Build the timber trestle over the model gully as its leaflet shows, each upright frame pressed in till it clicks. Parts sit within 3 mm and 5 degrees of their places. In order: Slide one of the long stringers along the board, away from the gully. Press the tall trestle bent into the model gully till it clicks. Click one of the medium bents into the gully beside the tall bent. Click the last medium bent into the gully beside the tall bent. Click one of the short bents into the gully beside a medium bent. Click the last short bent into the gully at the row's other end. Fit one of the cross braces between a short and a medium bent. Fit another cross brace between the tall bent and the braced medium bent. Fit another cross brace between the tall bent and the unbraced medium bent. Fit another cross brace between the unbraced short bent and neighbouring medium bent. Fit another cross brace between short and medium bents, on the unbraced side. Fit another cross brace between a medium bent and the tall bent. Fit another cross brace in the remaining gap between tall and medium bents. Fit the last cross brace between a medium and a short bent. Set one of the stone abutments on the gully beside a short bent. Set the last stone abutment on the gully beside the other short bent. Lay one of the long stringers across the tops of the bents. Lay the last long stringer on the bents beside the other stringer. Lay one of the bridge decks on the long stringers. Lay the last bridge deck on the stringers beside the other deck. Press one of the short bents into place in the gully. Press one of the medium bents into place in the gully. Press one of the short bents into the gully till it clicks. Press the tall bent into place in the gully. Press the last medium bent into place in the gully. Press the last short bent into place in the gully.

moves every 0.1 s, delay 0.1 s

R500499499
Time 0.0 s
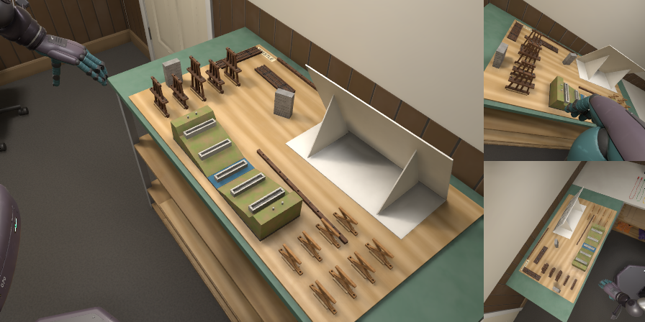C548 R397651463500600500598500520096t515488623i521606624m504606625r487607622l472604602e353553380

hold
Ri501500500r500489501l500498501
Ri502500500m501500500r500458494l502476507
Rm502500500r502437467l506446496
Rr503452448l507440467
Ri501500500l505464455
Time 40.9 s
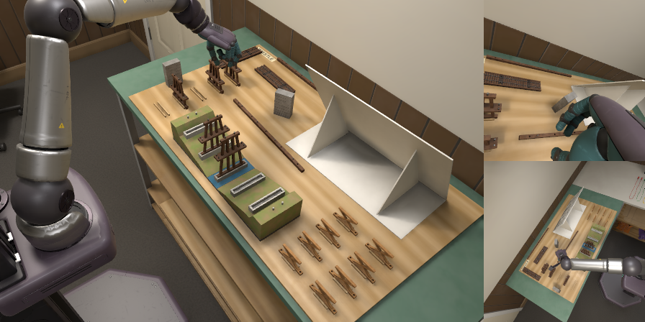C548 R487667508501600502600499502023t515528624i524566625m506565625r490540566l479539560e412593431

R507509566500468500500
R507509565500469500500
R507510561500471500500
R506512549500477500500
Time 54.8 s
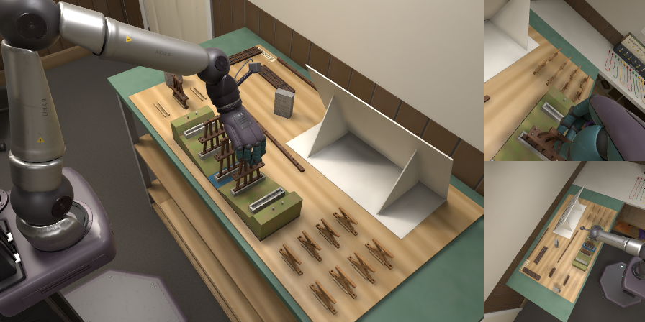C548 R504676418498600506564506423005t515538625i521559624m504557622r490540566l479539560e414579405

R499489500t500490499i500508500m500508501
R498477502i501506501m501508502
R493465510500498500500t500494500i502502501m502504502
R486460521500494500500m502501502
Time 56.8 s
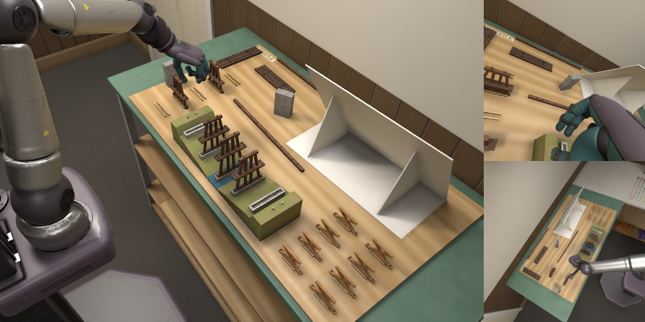C548 R463669490498600501597501523023t515528624i524565626m506566625r490540566l479539560e404579406

R465519556500474498500
R467519553500475499500
R474519542500480499500
R481519530500486500500
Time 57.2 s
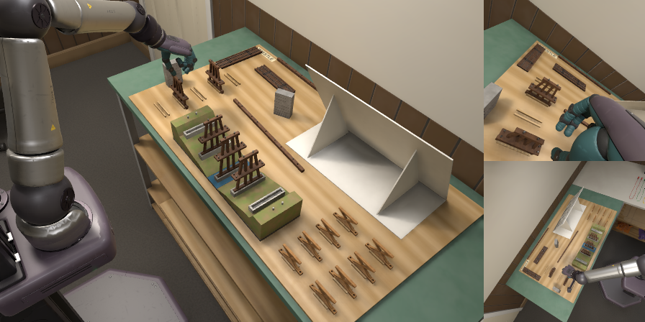C548 R452676508500600500587500550023t515528624i524565626m506566625r490540566l479539560e404583416

R489514516500492500500
hold
hold
hold
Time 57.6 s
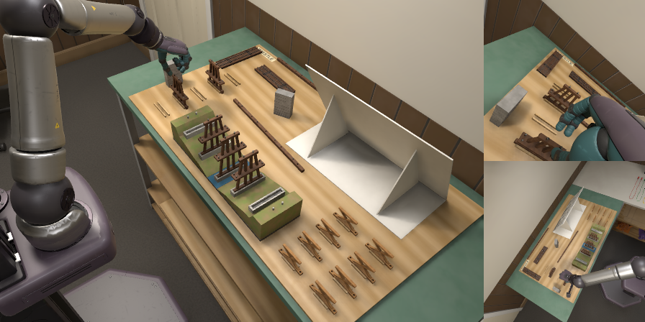C548 R449680514500600499582500558023t515528624i524565626m506566625r490540566l479539560e405586421

hold
R500507499
R499514499
R499519499
R499518498
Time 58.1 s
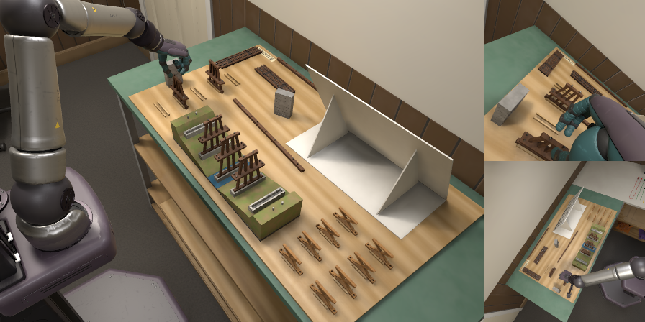C548 R449683514500600500582500558023t515528624i524565626m506566625r490540566l479539560e405586422

R500512498
hold
hold
hold
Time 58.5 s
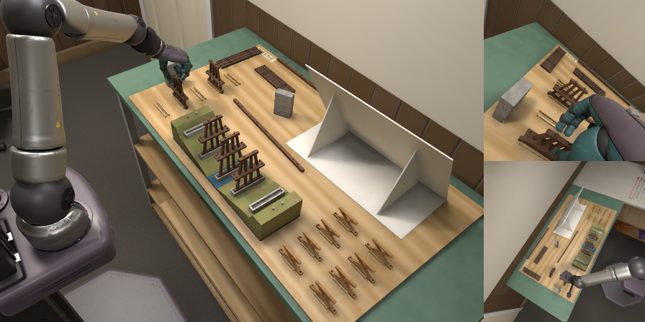C548 R449687514500600500582500558023t515528624i524565626m506566625r490540566l479539560e405588424

hold
Rt500506500i498497500m499497500
Ri498494498m499494498
Rt500507500i498494498m499494497
Rt501508499i499494498m499494497
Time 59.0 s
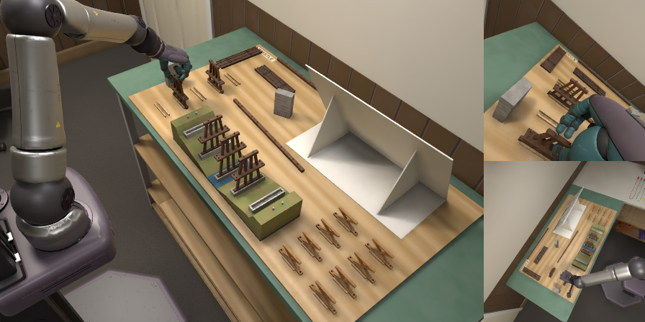C548 R449687514500600500582500558013t515533624i522561625m505561624r490540566l479539560e405588424

Rt501508499i499495499m499495499
Rt502509498i500495499m500496499
Rt501510498i500495498m500496499
Rt501511497m500495498
Rt501512496
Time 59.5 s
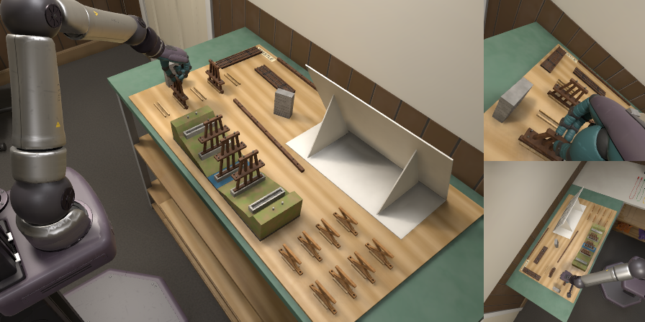C548 R449687514500600500582500558004t516538625i522557624m504557622r490540566l479539560e405588424

Rt500513496m500494497
Rt500514495
Rt500514495
R500499499
hold
R500494499
R500486499
R500478499
R500474499
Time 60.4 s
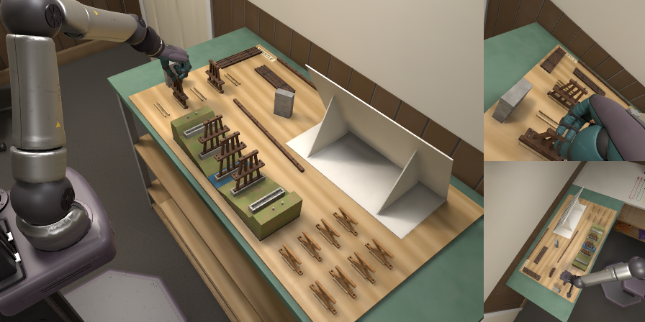C548 R449686514500600500582500558003t515539624i522558624m503557622r490540566l479539560e405587424

R500477499
R500485499
hold
hold
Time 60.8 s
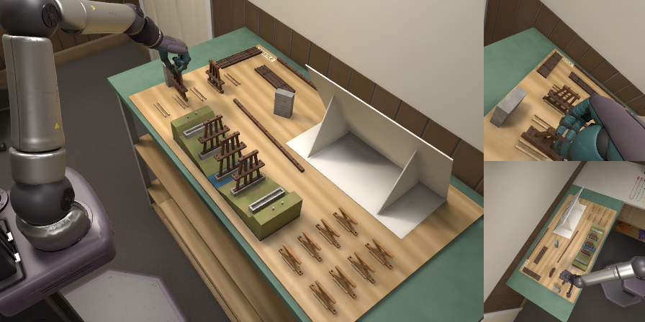C548 R449679514500600500582500558003t515539624i522558624m503557622r490540566l479539560e405585421

hold
hold
R502492491500493500500
R506486482500484499500
R510480473500476499500
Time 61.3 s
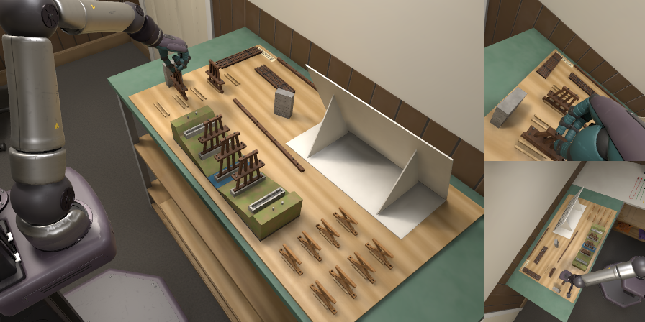C548 R449678514500600500581500559003t515539624i522558624m503557622r490540566l479539560e406585420

R513477467500470499500
R514476465499467499500
R515475463499465498500
R515477463499464498500
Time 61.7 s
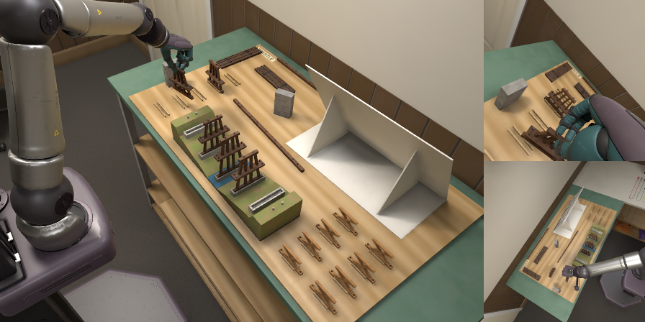C548 R452672505501600499560500580003t515539624i522558624m503557622r490540566l479539560e412580406

R515479463500464498500
R515482463500464499500
R515484464499464499500
R514487464499464499500
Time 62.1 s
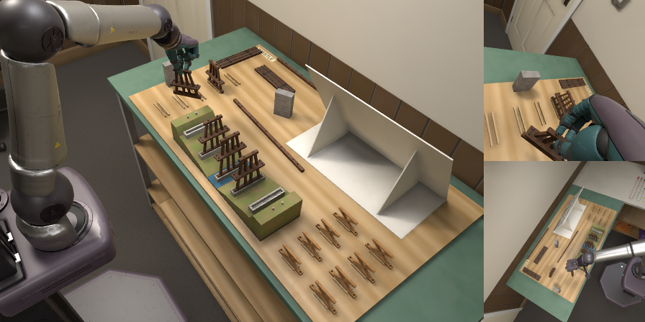C548 R457665493504600498524501597003t515539624i522558624m503557622r490540566l479539560e419577392

R514489464499463499500e526505474
R514492464498463499500
R514495464498464499500
R513499466497464500500
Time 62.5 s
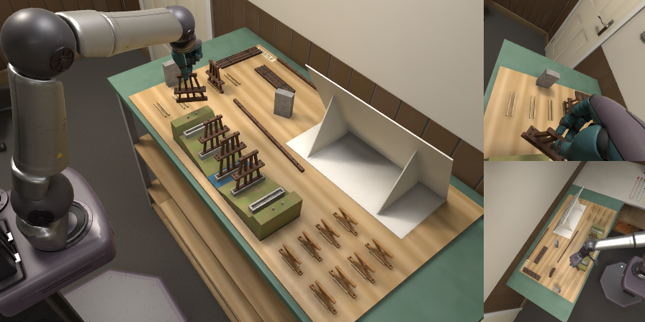C548 R462662481507600499484502599003t515539624i522558624m503557622r490540566l479539560e427578383

R512502469497465500500
R511508472498470500500
R509513475498476500500
R507519480499485500500
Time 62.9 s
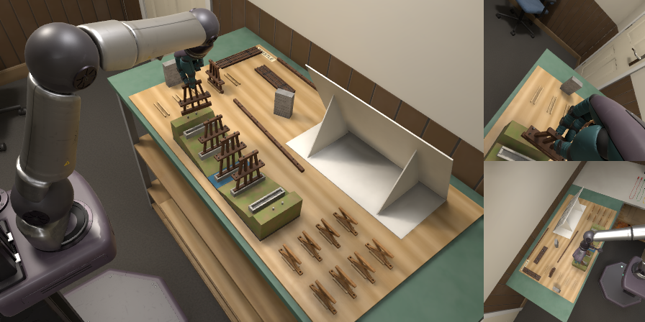C548 R466662471508600499448505585003t515539624i522558624m503557622r490540566l479539560e435582379

R504521486
R502517492
hold
hold
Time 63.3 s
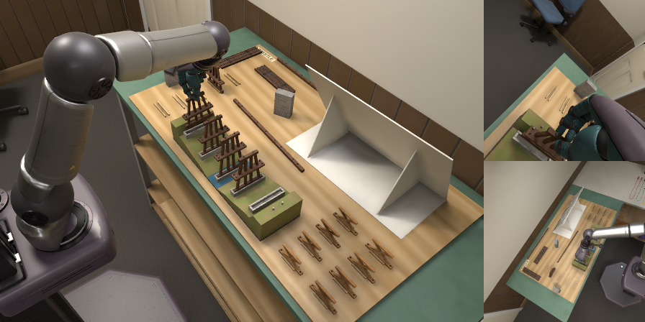C548 R468669466508600499437506578003t515539624i522558624m503557622r490540566l479539560e440584378

hold
hold
R499501499
R499502498500500499500
R499503498
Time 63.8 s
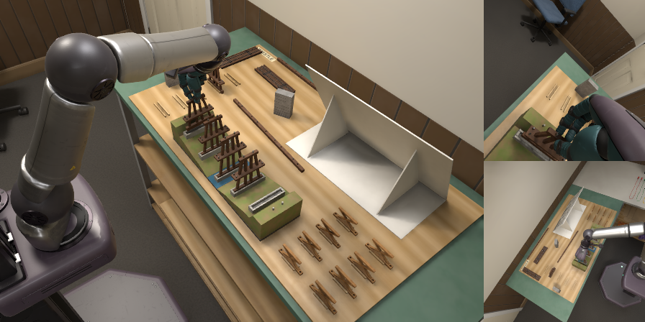C548 R468670466508600499437506578003t515539624i522558624m503557622r490540566l479539560e441584378

R499504498
R500505499
R499505499
R498504498
